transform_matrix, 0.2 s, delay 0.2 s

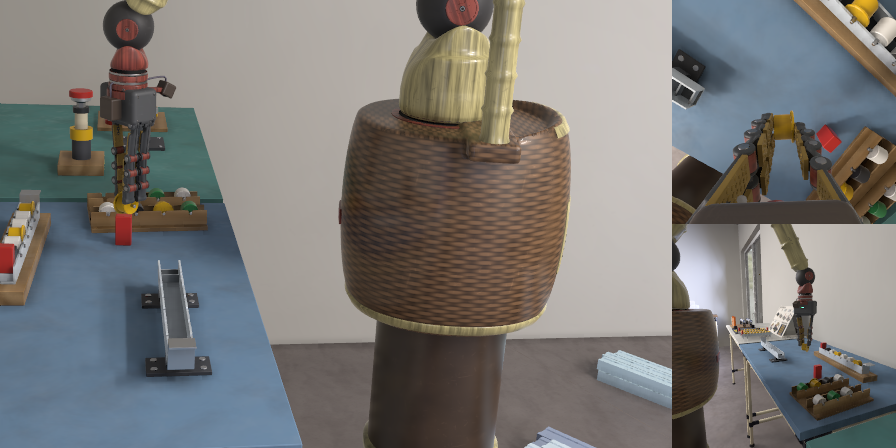R 571 53 137, 1 -2 -100, 77 -64 1, 24. Camera 229 1807 668, -1 -95 -31, -100 -1 7
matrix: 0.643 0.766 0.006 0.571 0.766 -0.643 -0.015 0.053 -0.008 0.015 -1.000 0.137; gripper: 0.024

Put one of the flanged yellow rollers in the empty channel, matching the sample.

matrix: 0.452 0.892 0.004 0.534 0.892 -0.452 -0.009 0.154 -0.006 0.008 -1.000 0.137; gripper: 0.018
